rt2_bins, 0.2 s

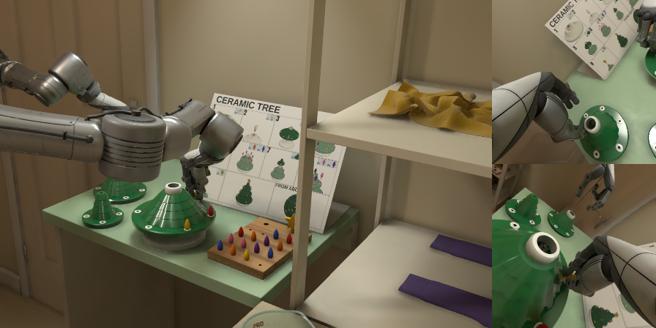R 721 -119 82, 16 12 -98, -5 99 12, 3, tips 17 40 134, 26 60 136, 7 59 135, -11 46 60. L 626 147 151, 0 0 -100, -100 -1 0, 43, tips 14 -21 134, 26 -80 136, 7 -80 135, -11 -43 71. Base. Camera 86 -1229 655, 54 76 -36, 82 -57 2

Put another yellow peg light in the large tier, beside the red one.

0 128 128 126 128 128 128 255 128 128 128 128 128 128 128 128 128 128 128 128 128 128 128 128 128 128 150 128 128 128 128 128 128 128 128 128 128 128 128 128 128 128
